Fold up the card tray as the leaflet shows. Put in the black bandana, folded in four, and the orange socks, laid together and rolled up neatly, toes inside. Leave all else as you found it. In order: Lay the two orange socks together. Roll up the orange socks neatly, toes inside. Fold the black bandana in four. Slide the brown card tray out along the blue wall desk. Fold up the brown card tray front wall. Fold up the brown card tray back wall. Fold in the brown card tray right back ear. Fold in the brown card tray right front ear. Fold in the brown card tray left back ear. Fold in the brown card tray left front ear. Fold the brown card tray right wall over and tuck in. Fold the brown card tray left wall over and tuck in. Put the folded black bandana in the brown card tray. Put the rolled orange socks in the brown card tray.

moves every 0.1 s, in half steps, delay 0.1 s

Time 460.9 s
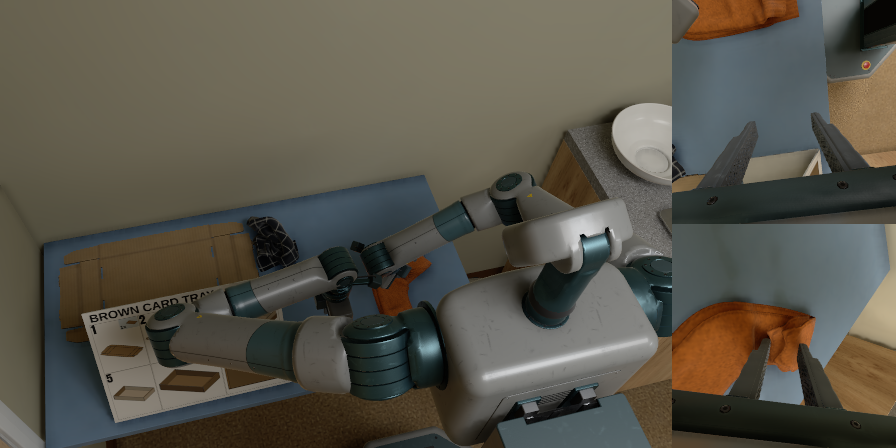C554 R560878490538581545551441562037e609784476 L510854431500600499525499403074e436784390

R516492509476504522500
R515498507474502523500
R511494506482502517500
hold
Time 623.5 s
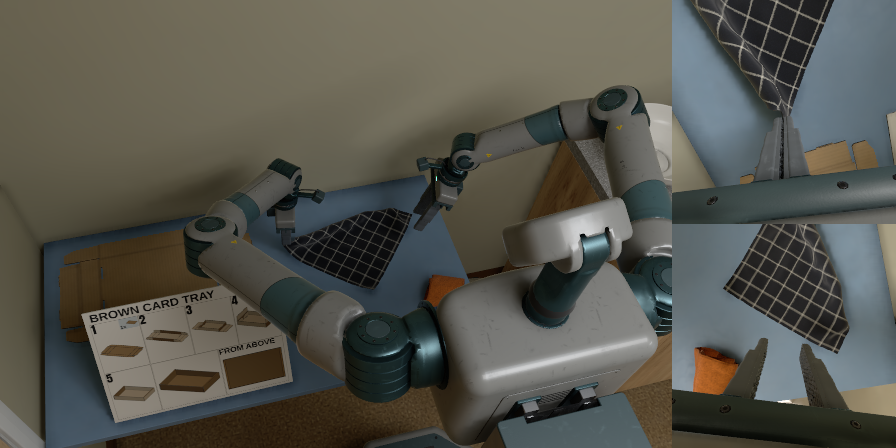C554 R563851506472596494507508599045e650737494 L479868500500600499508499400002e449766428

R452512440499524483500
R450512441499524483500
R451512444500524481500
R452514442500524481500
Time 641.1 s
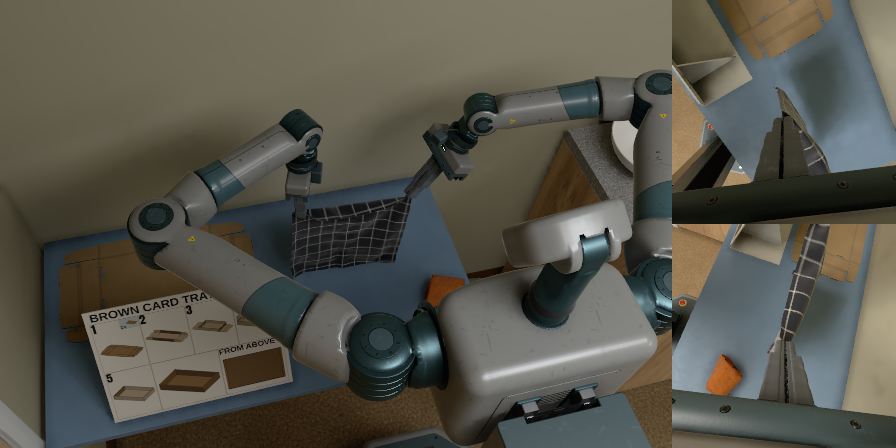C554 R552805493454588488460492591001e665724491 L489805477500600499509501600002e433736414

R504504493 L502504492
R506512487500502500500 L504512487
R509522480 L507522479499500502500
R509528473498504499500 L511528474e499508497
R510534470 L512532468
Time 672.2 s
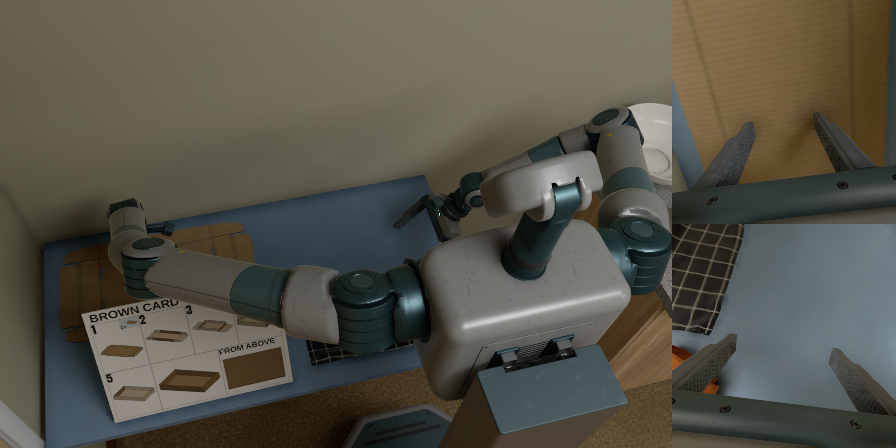C554 R557872499444582488475497597128e662763506 L390879477500600500525500403081e423764414

L503510497
L503510497
L503510497
L501510496
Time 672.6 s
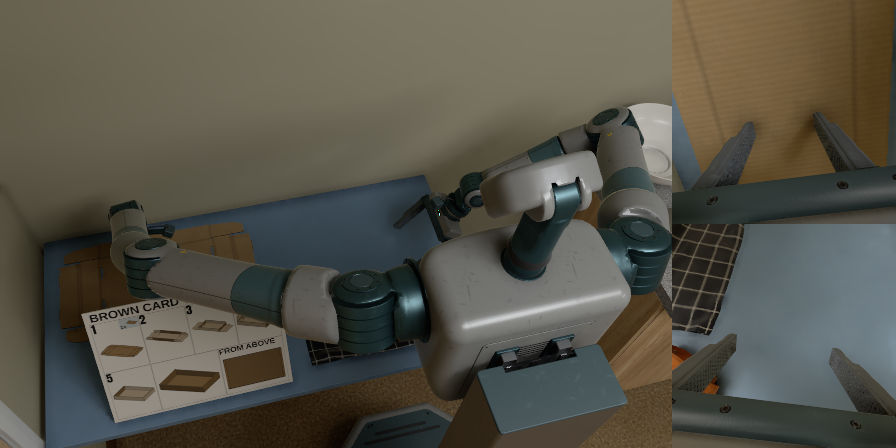C554 R557872499444582488475497597128e662763506 L390881477501600500525500403081e424766415

L501512496
L503510499
hold
L503496499
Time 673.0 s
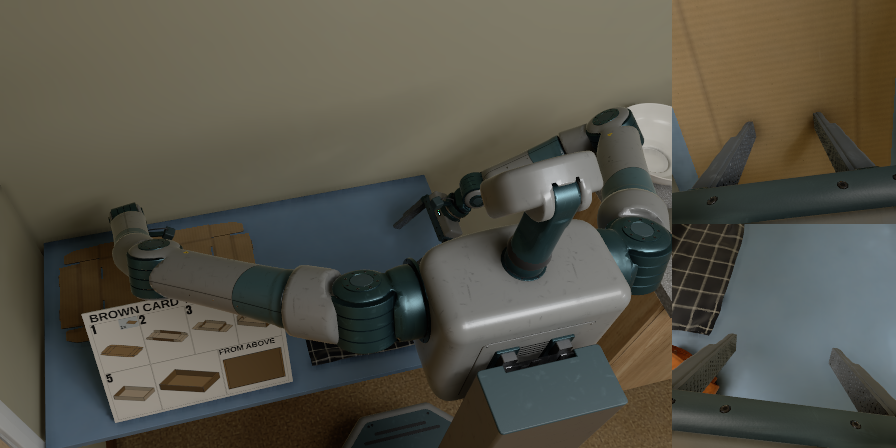C554 R557871499444582488475497597128e662763506 L389883477500600500525500403080e425767416

hold
hold
hold
hold
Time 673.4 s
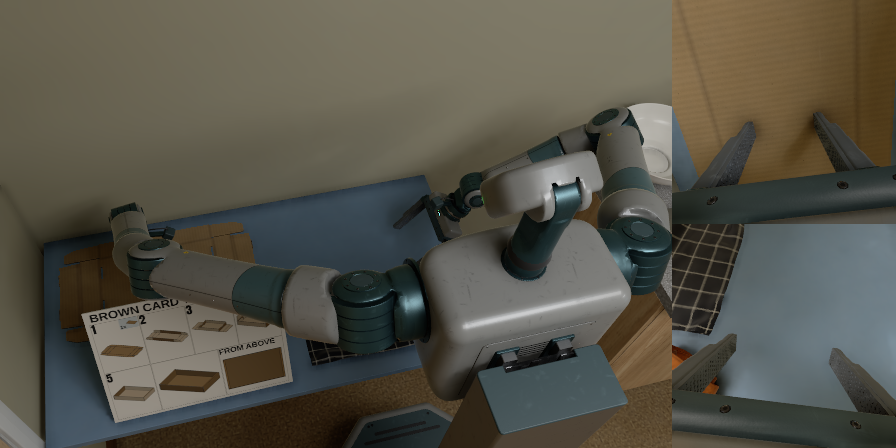C554 R557872499444582488475497597128e662763506 L389883477500600500525500403081e425767415

hold
L504498499
L504500499
L504502499
hold
L509504499
L518504502
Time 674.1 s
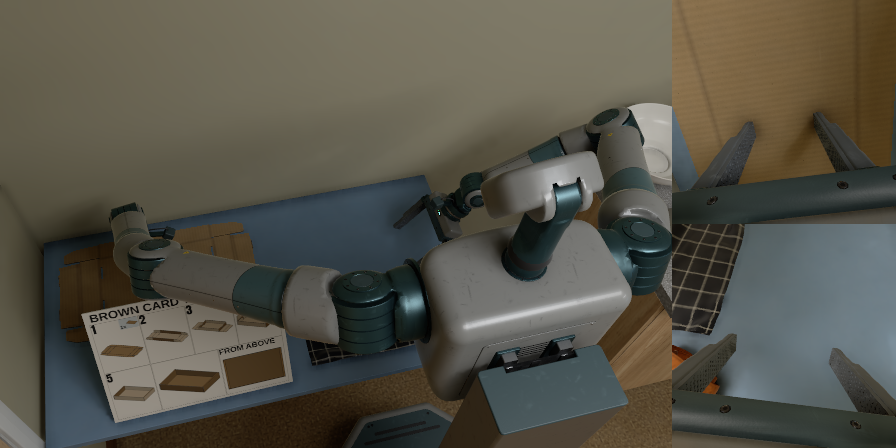C554 R557871499444582488475497597128e662763506 L389883477500600500525500403081e425767416

L530504506
L544504508
L553504511
L563504512
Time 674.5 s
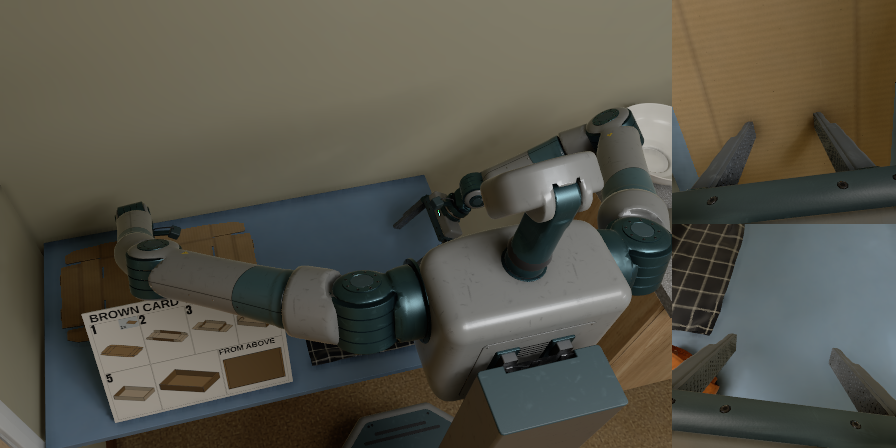C554 R557871499444582488475497597128e662763506 L395883479500600500525500403081e424766415

L565504513
L565504513500500500500
L567504514
L567504514
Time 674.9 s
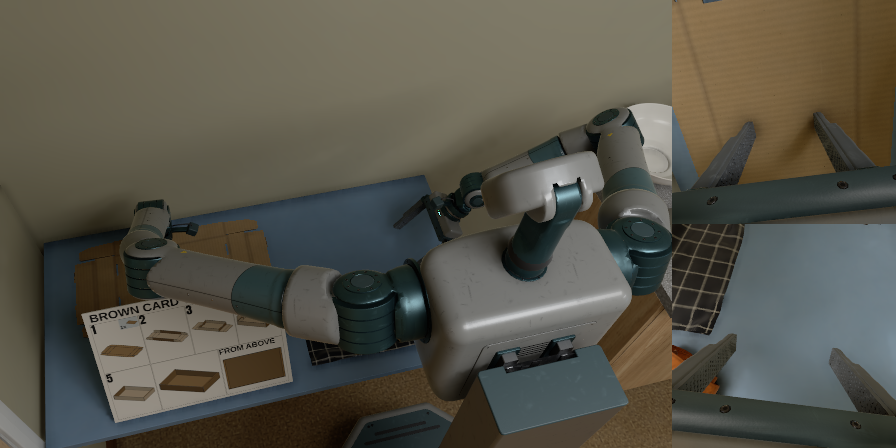C554 R557872499444582488475497597128e662763506 L405883481499600500525500403081e424765415

L567504514
L567504514
L567502514
L568504512
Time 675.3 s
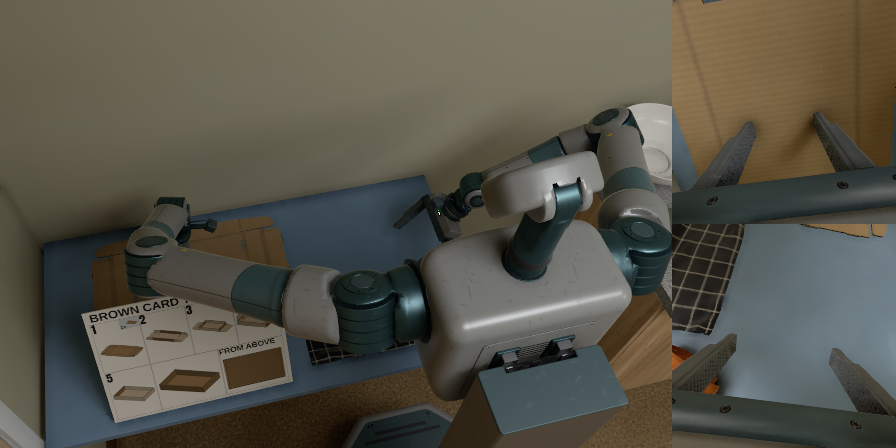C554 R557872499444582488475497597128e662763506 L415883484500600500525500403081e424765415

L568504512
L567504514
L567504514
L567504514
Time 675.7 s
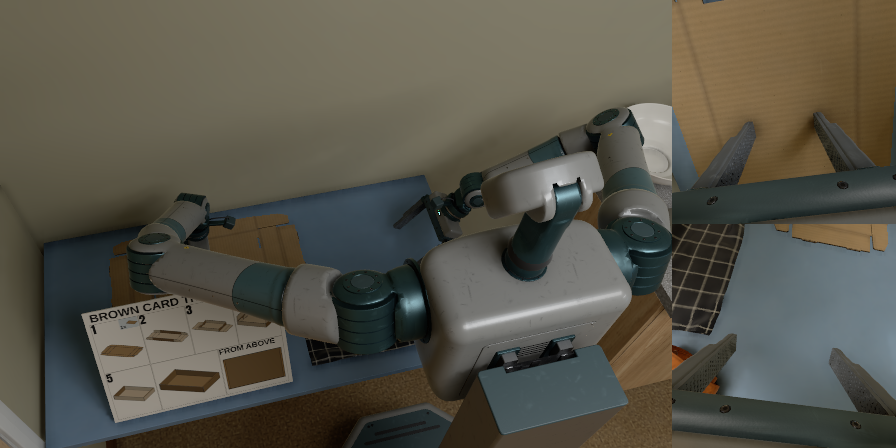C554 R557871499444582488475497597128e662763506 L426883487500600500525500403081e425765417

L567504514
L565504513
L567504514
L567504514
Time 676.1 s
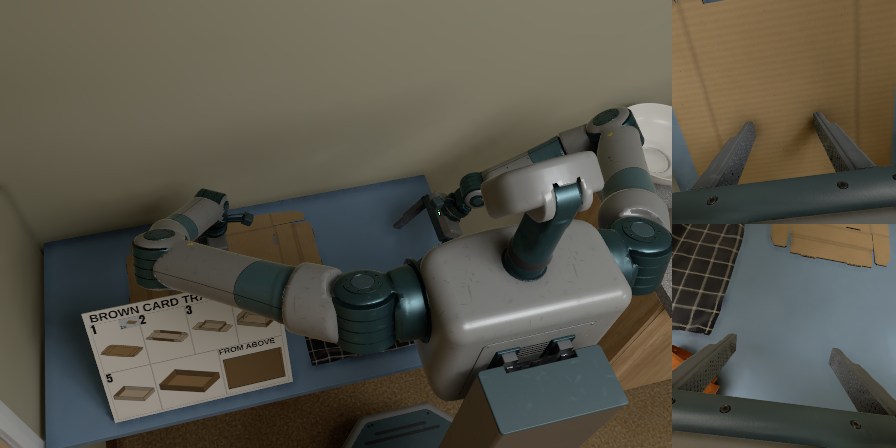C554 R557871499444582488475497597128e662763506 L436883490500600500525500403081e426766420

L567504514
L567504514
L567504514
L565504513
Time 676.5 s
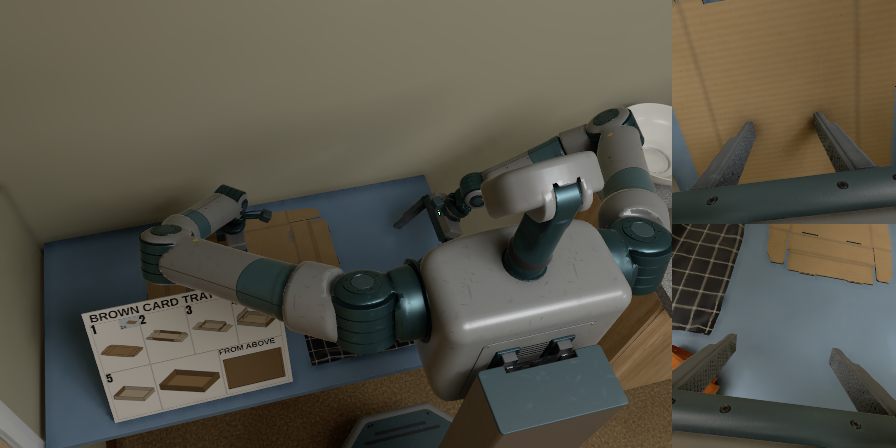C554 R557872499444582488475497597128e662763506 L447883492500600500525500403081e429767424

L563504512
L559504511
L553504511
L544504508
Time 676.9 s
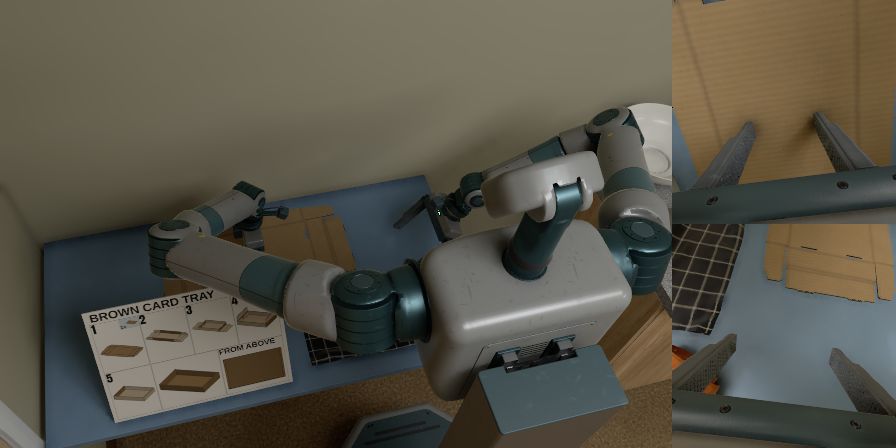C554 R557871499444582488475497597128e662763506 L458883495500600500525500403081e431769428

L532504504
hold
hold
hold
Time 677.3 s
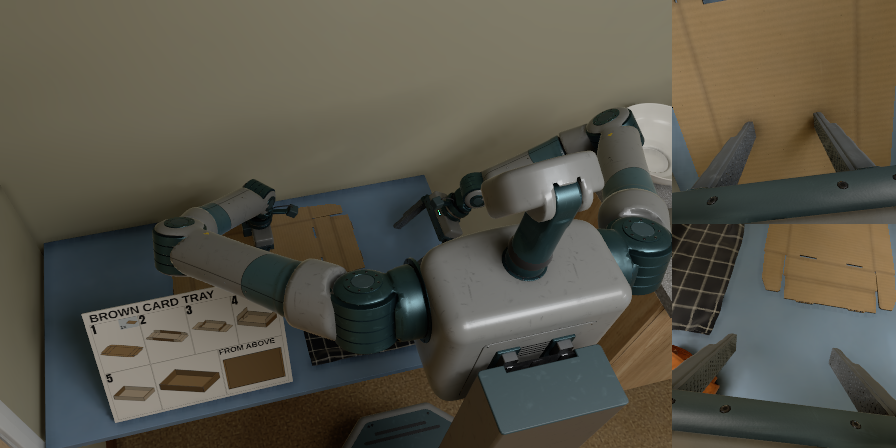C554 R557871499444582488475497597128e662763506 L462883496500600500525500403081e433770430

hold
L503506499
hold
L507506498
L516508501
L530508506
L542508507
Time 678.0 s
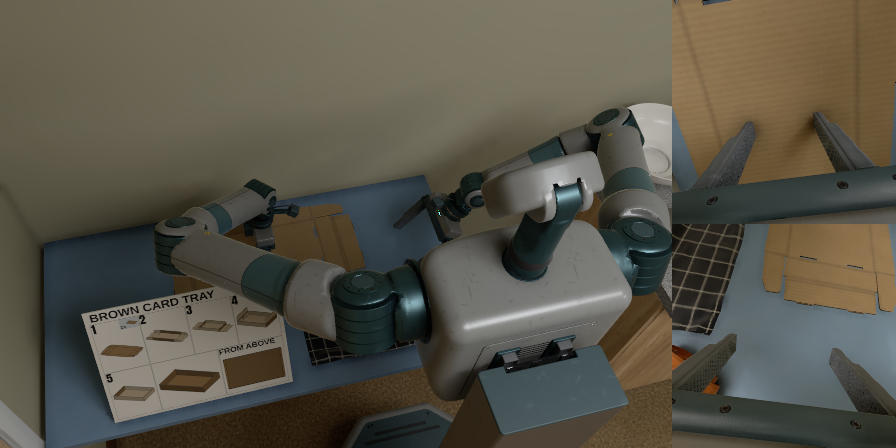C554 R557871499444582488475497597128e662763506 L464883497500600500525500403081e434770431

L552508509
L559506511
L564506511
L565508513
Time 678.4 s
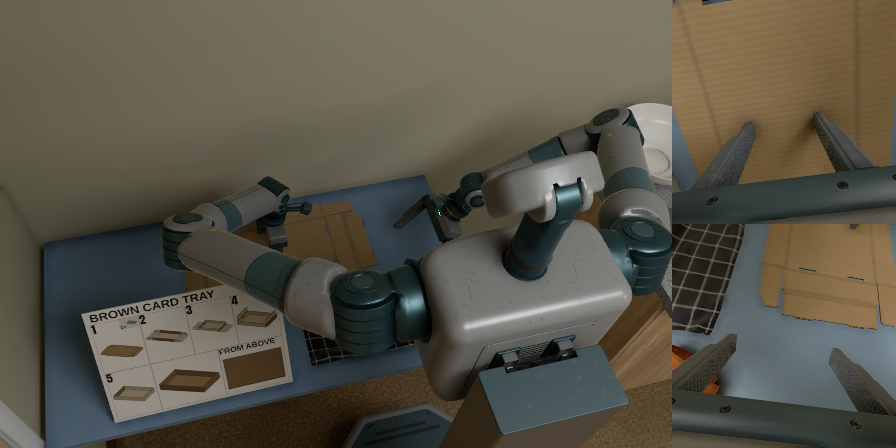C554 R557872499444582488475497597128e662763506 L473883499500600500525500403081e438772435

L568508512
L568508512
L568508512
L567508514
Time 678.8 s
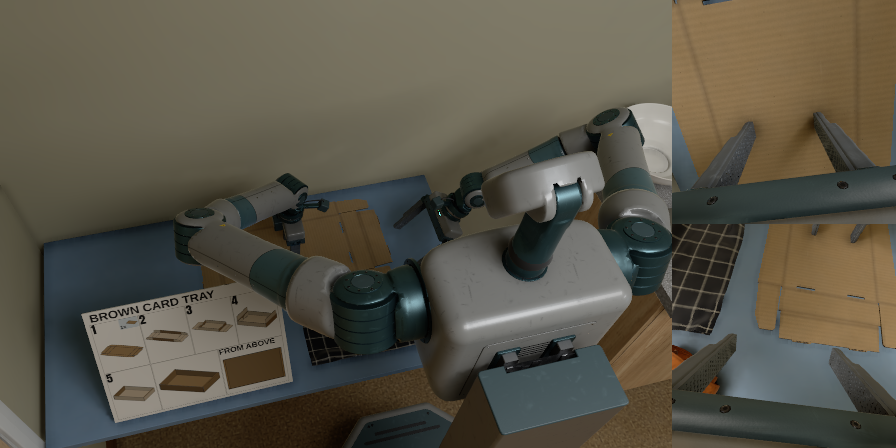C554 R557871499444582488475497597128e662763506 L483883502500600500525500403081e441774439

L567508514
L567508514
L568508512
L568508512
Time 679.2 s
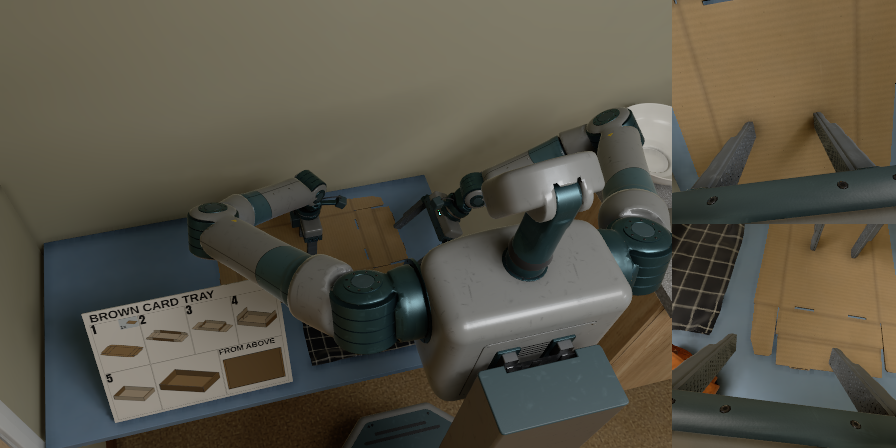C554 R557871499444582488475497597128e662763506 L495883505500600500525500403081e449776445

L566508511
L565508513
L567508514
L567508514
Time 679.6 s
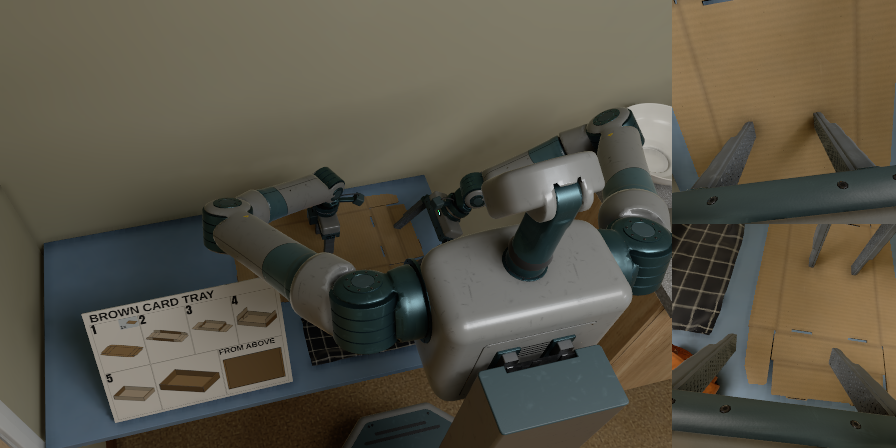C554 R557871499444582488475497597128e662763506 L505883507500600500525500403081e454778449

L567508514
L565508513
L565508513
L567508514
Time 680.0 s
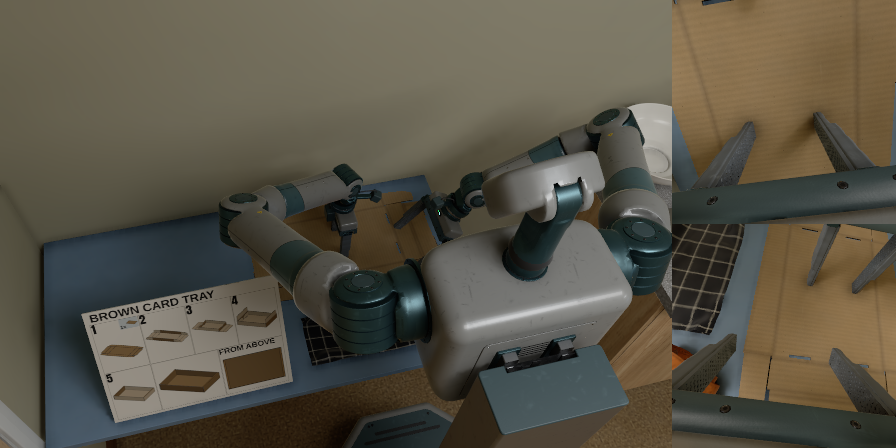C554 R557871499444582488475497597128e662763506 L517883510500600500525500403081e463781455

L565508513
L566508511
L564508511
L559508511
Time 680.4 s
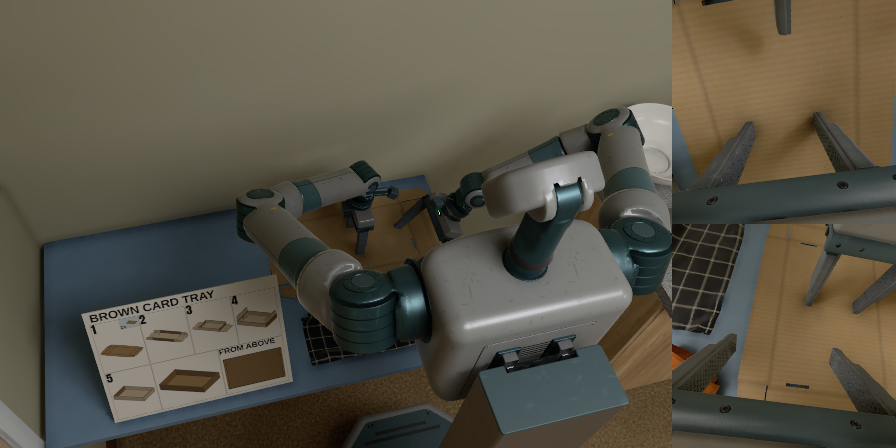C554 R557871499444582488475497597128e662763506 L527883513500600500525500403081e469782458

L552508509503500499500
L542508507
L532508504
hold
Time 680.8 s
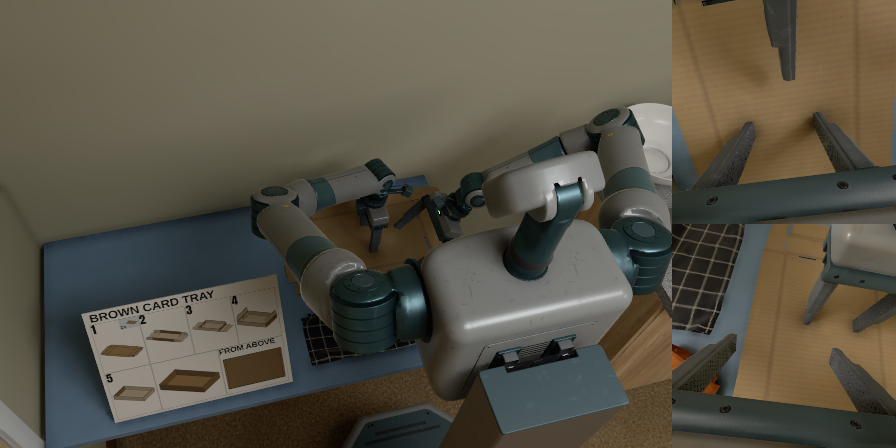C554 R558871499444582488475497597128e662763506 L536883515500600500525500403081e477784462

hold
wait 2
L501512498
L501516498
L501518498
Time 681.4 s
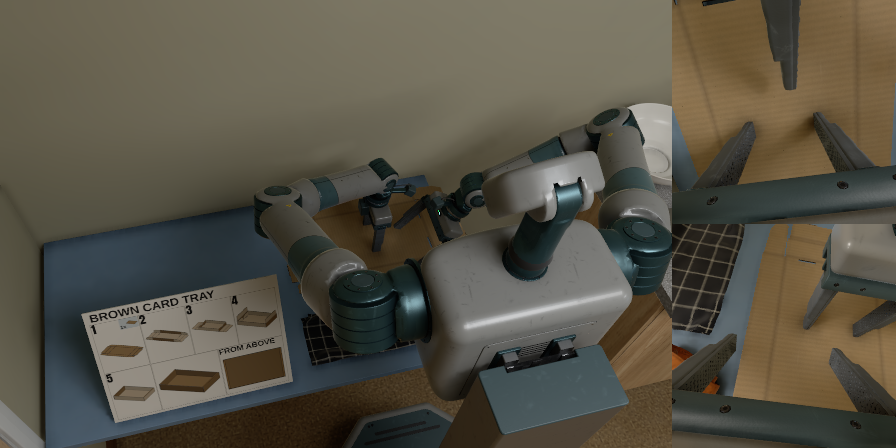C554 R557871499444582488475497597128e662763506 L537883515500600500525500403081e478784462

hold
hold
L501520498
hold
hold
L501518498
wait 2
R497512497
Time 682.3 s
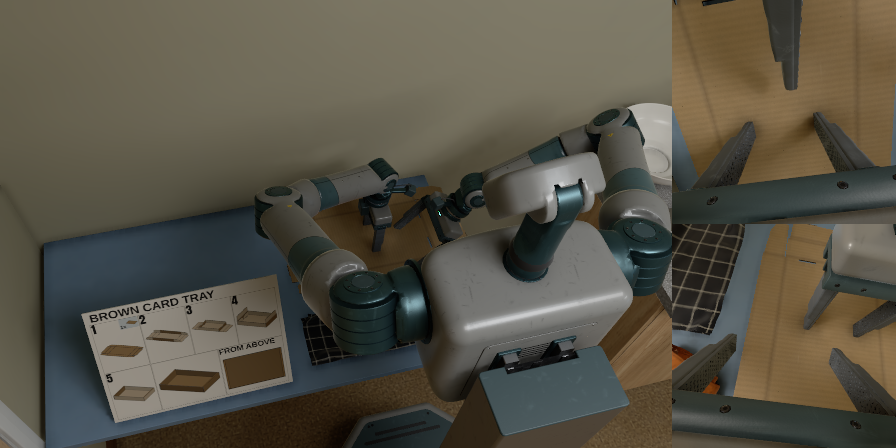C554 R557871499444582488475497597128e662763506 L537883515500600500525500403081e478784462

R496528494502500501500
R494540492504500501500
R496540492
R497526495
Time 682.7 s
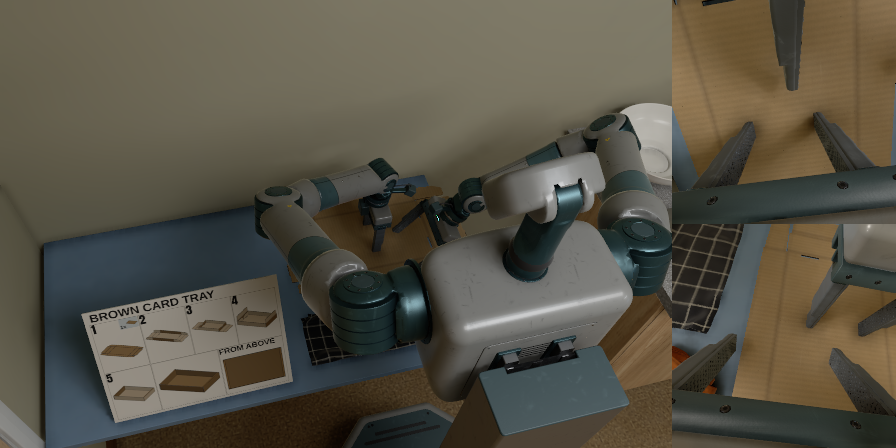C554 R557876498443582489475496597128e661767505 L537883515500600500525500403081e478784462

R499512497
hold
hold
hold
hold
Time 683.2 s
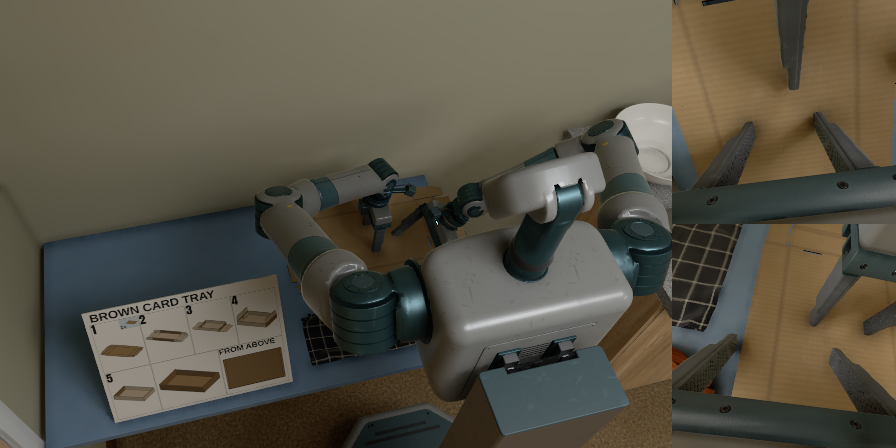C554 R557879498443582490475495597128e661770504 L537883515500600500525500403081e478784462

R498500499
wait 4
R499504497
R499506497
R501508498
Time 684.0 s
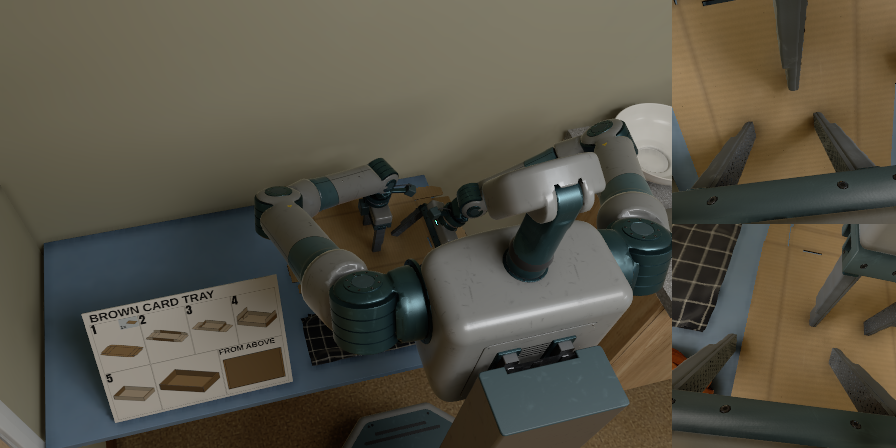C554 R556879498443582490475495597128e660771504 L537883515500600500525500403081e478784462

R500508500
R500510500
R500510500
hold
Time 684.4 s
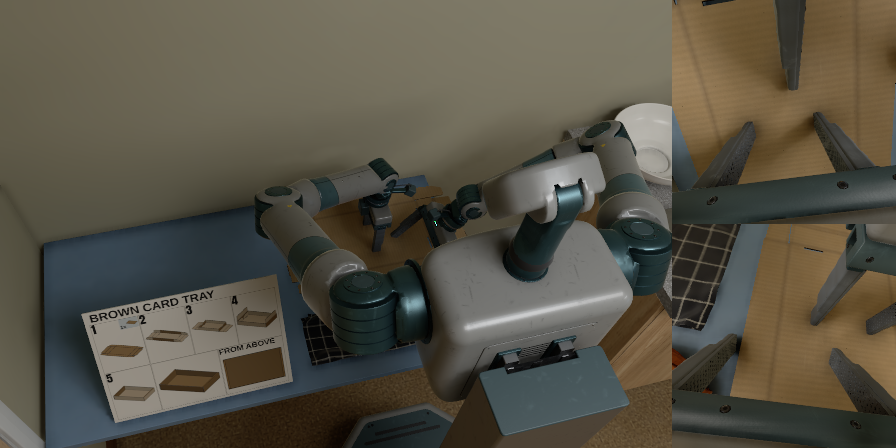C554 R556881498443582489475495597128e660771504 L537883515500600500525500403081e478784462

R501500498500500500500
R500498500
hold
hold
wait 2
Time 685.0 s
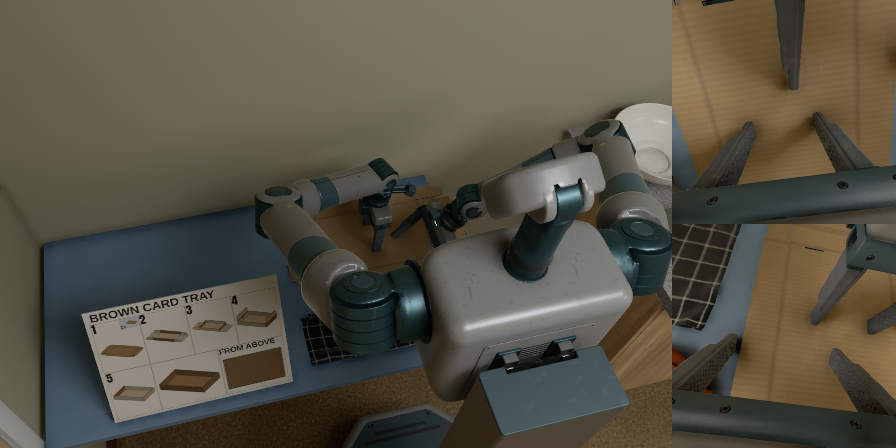C554 R556881498443582489475495597128e660771504 L537883515500600500525500403081e478784462

hold
R500500500502500501500
R499500502
R499500504
R498500506
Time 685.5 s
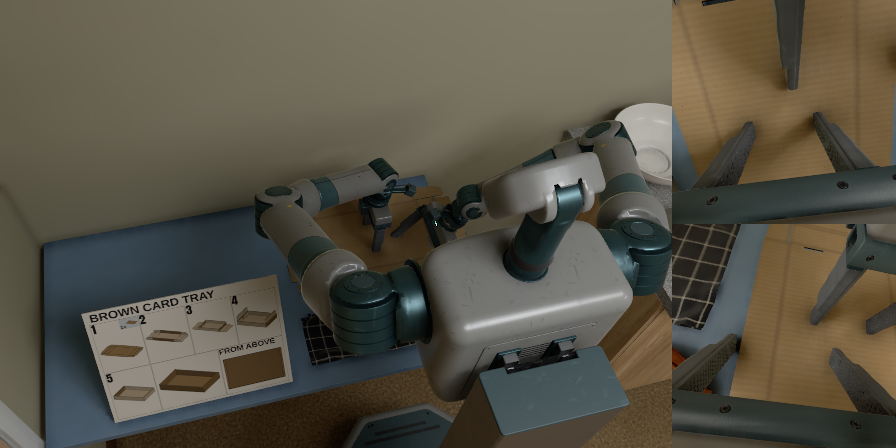C554 R556881498443581489475495597128e660771504 L537883515500600500525500403081e478784462

R496500507503502499500
R496500507
R496500507
R501500498500500500500
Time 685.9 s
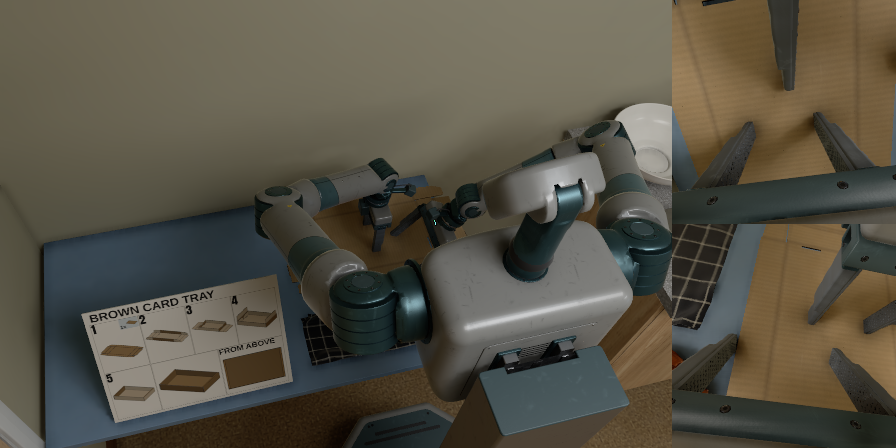C554 R556881499444582490475495597128e660771504 L537883515500600500525500403081e478784462

hold
hold
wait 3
R500500500
R499500502
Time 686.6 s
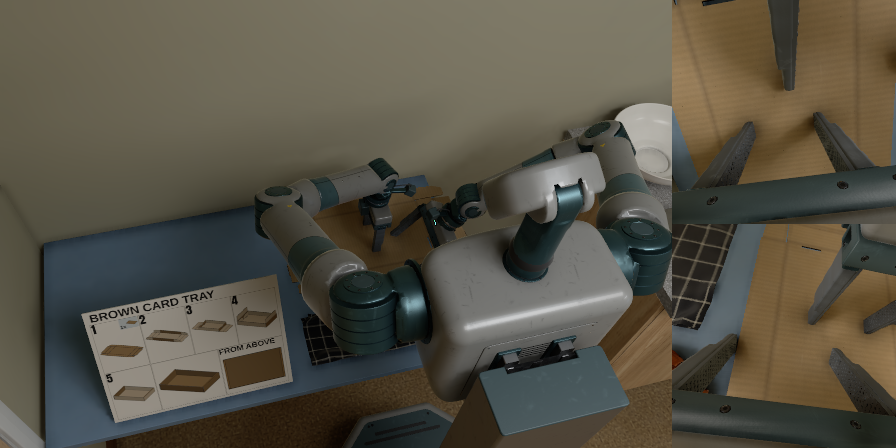C554 R556881499443582490475495597128e660771504 L537883515500600500525500403081e478784462

R498500506
R497500509
hold
hold
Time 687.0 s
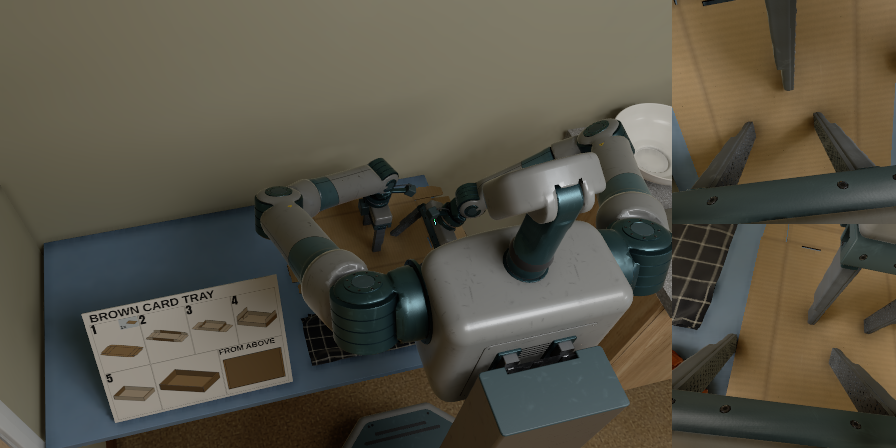C554 R556881499444582489475496597128e658770505 L537883515500600500525500403081e479784462

hold
L501520498
R497498509
hold
R497496509
R497494509
R497492509
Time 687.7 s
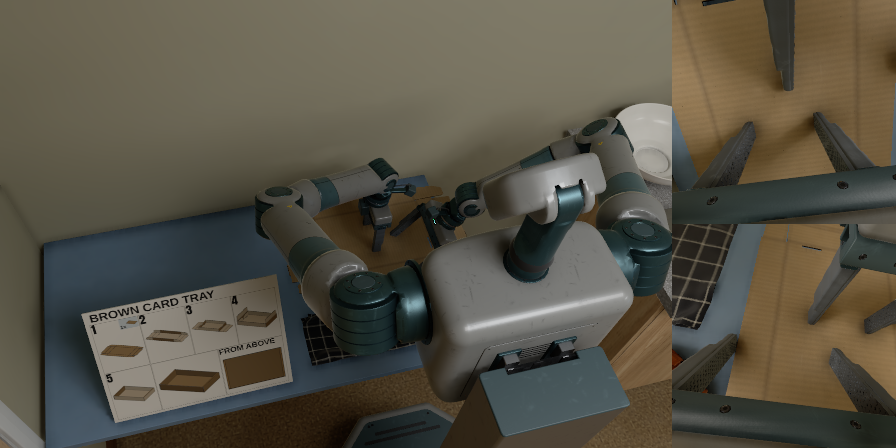C554 R556881499444582489475496597128e658770505 L537883515500600500525500403081e479784462

R497490509
R497488509
R497486509
R495484509
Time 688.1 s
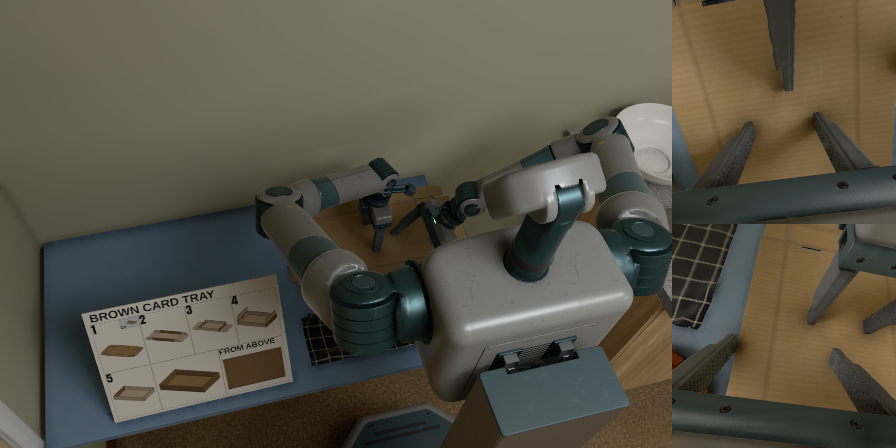C554 R556880499444582489475495597128e658770505 L537883516500600500525500403081e479784462

R496484507
R495484509
R495486509
R499490502
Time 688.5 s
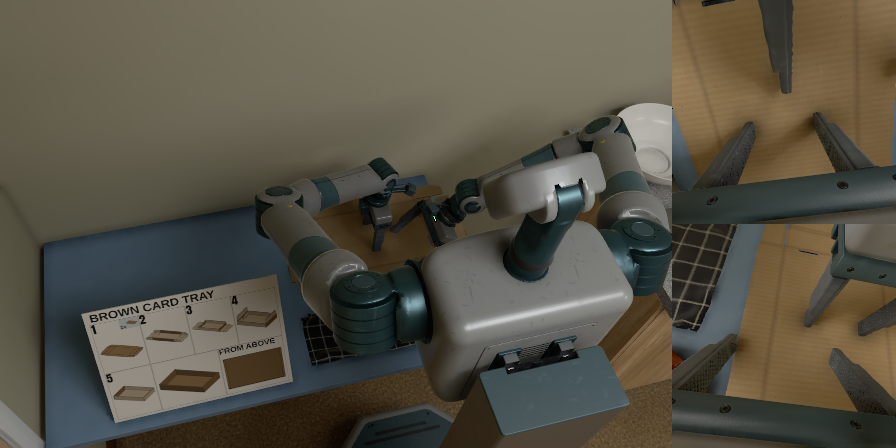C554 R555878501444582490475495597128e659768505 L537883516500600500525500403080e479784462

R499490504
R498490506
R497490508
R497492509
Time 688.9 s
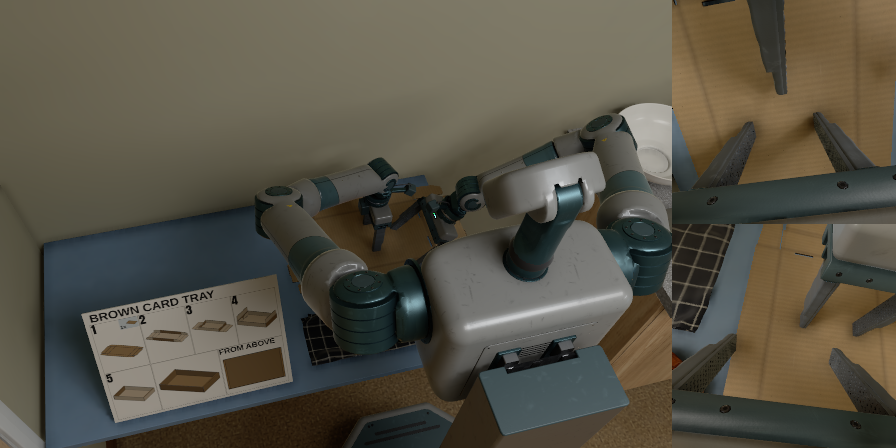C554 R555876501443582490475495597128e659767506 L537883516500600500525500403080e479784462

R496492511
R497494509
R497496509
R497498508
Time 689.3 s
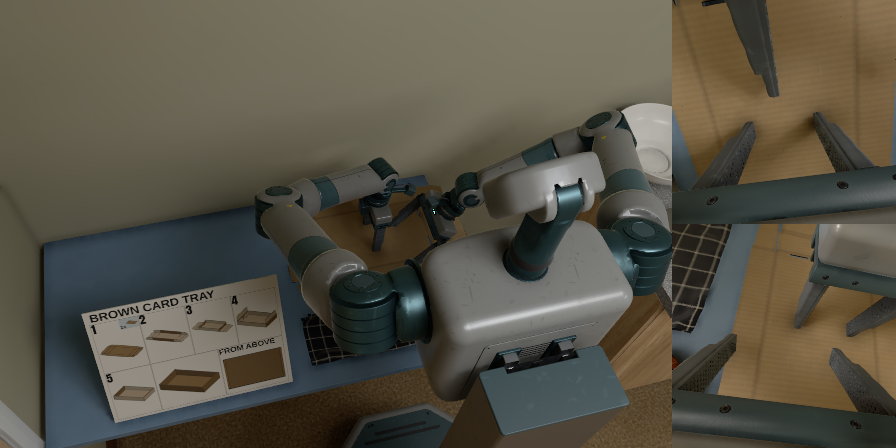C554 R555875504443582490475495597128e659766506 L537883516500600500525500403080e479784462

hold
hold
hold
R500498494
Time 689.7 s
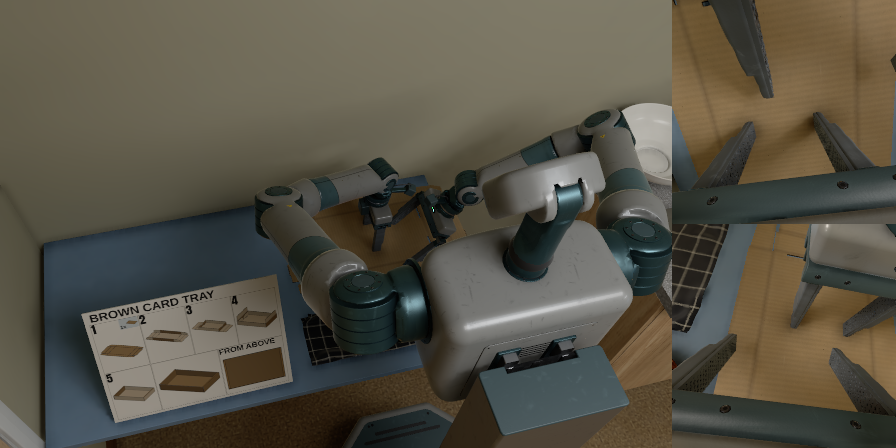C554 R554875505443582490475495597128e658765507 L537883516500600500525500403080e479784462

R502500488
R504502480
R506506477
R506510475
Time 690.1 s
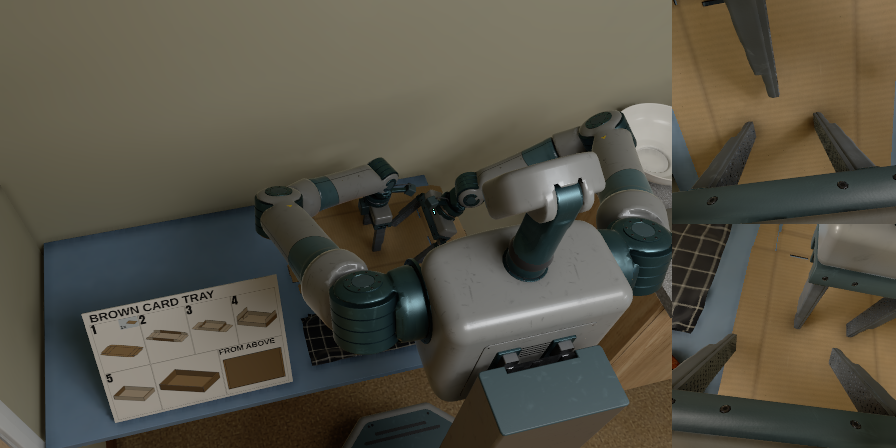C554 R555875502444582490475495597128e659767506 L537883516500600500525500403080e479784462

R506512475
R506518477
R504522480
R501520490
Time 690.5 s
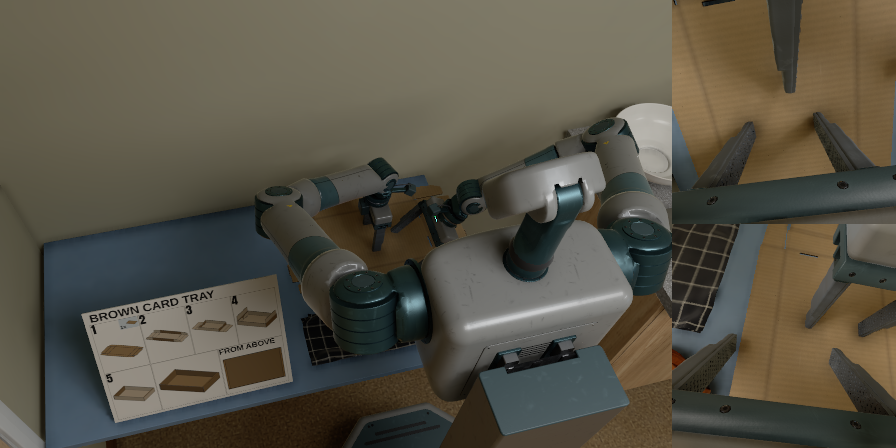C554 R556878499443582490475495597128e661769504 L537883516500600500525500403080e479784462

R499516496
hold
hold
R500500500
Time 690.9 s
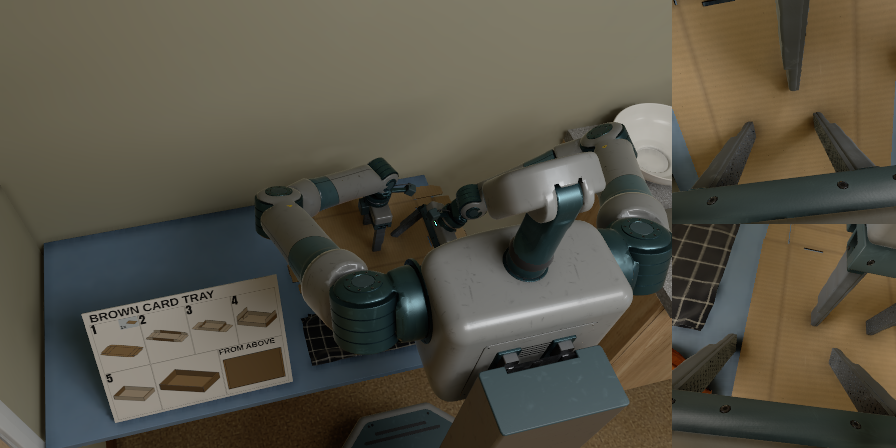C554 R556880498443582490475495597128e661772503 L537883516500600500525500403080e479784462

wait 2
R499500502
R499500504
R498500506
R496498505
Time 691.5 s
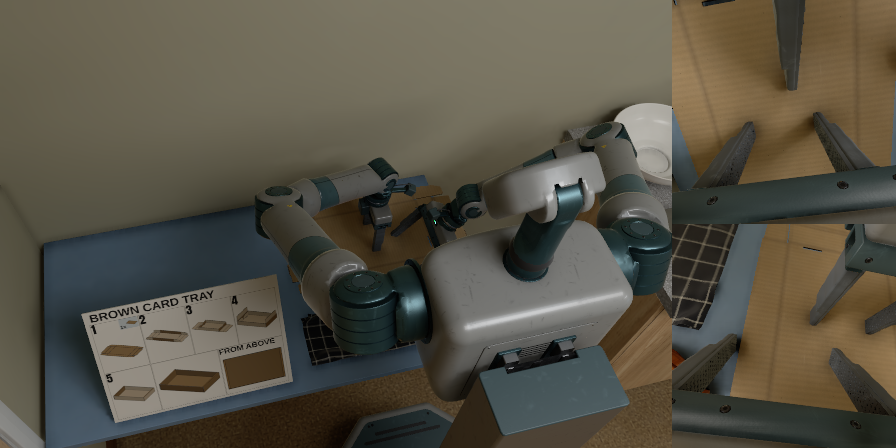C554 R556881499443582490475495597128e660772504 L537883516500600500525500403080e479784462

R496498505
R499500504e484488510
R499500504e487488508
Re490492505
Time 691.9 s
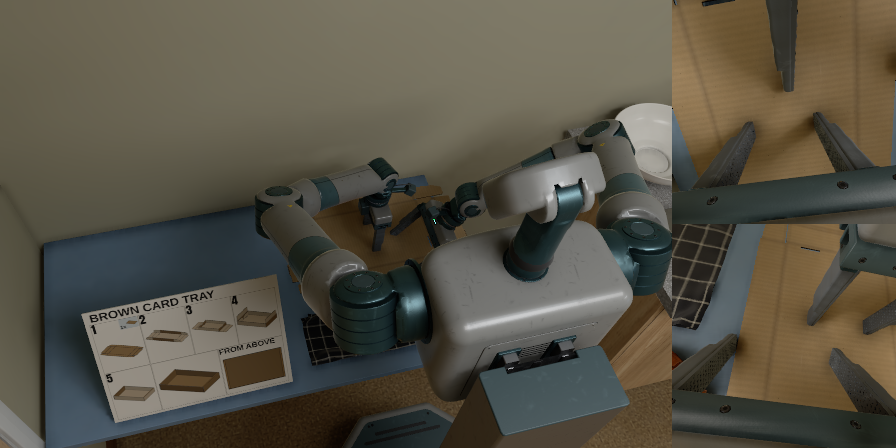C554 R556881499443582490475495597128e659770505 L537883516500600500525500403080e479784462

hold
hold
hold
R498500506
R497500508
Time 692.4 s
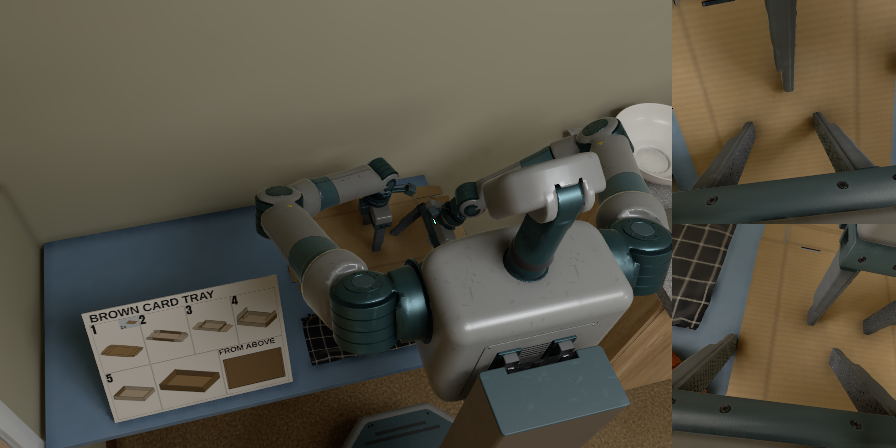C554 R556881499444582489475495597128e658770505 L537883516500600500525500403080e479784462

R497500509502500501500
hold
hold
hold
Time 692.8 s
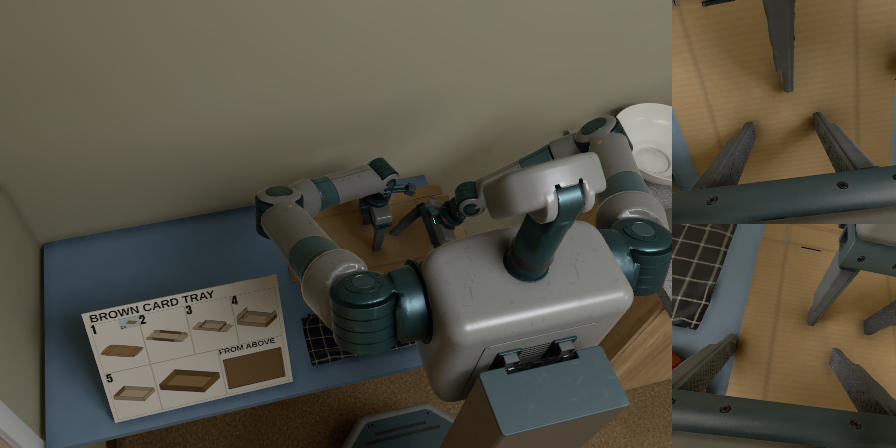C554 R556881499444582489474496597128e657769505 L537883516500600500525500403080e479784462

R499496510
R499494510
R499490510
R499488510
hold
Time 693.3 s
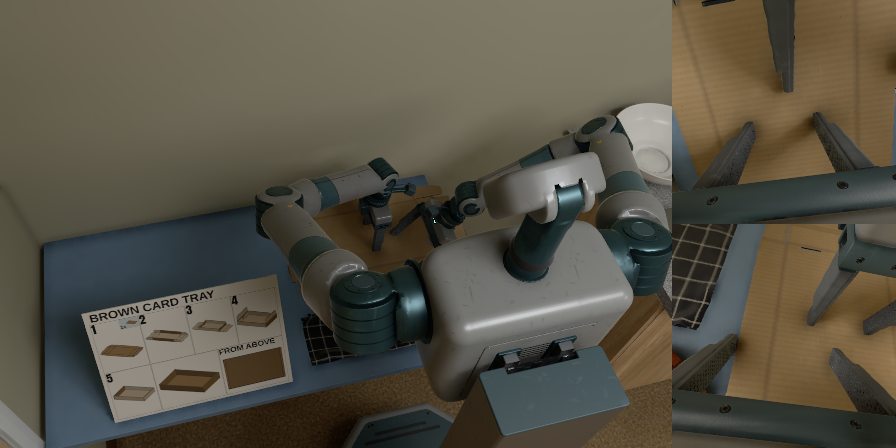C554 R556880500444582489474496597128e657769505 L537883516500600500526500403080e479784462

hold
hold
R497494509 L500520494
R496494511
R496490513
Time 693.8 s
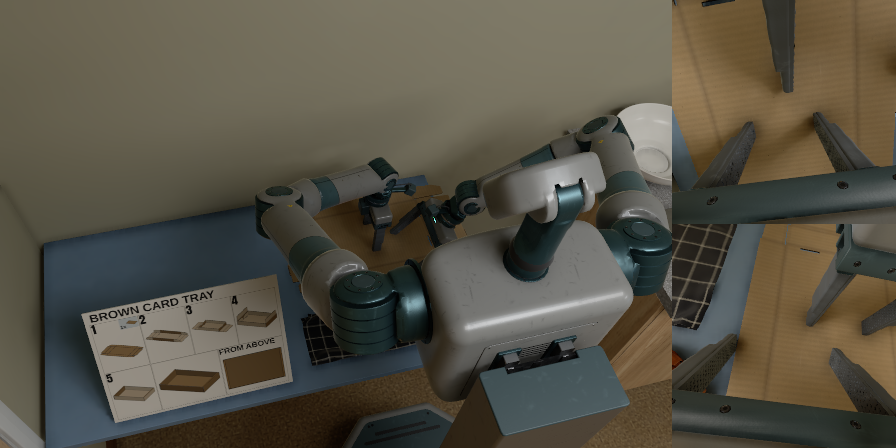C554 R556880500444582489474495597128e658769505 L537883516500600500526500403080e479784462

R496486513
R496482513
R496480513
R495478515
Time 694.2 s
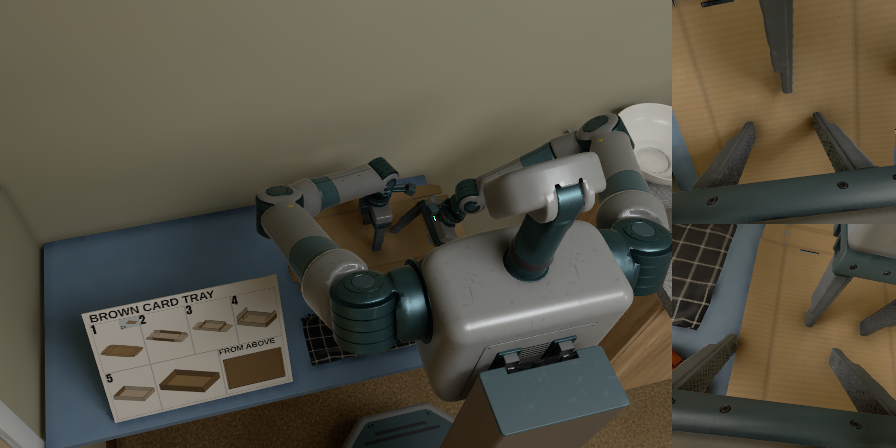C554 R556879500444582489474496596128e658768506 L537883516500600500526500403080e479784462

R496478513
R499484504
R499486504
R499488504
